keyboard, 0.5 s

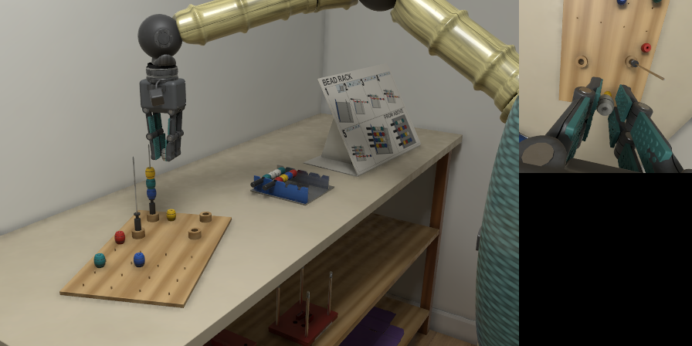R -194 345 1139, 0 100 -1, -96 0 29, 20. Base. Camera 541, 0 33 94, 100 -1 0

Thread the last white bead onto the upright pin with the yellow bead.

> a37 r44 w57 q2 x20
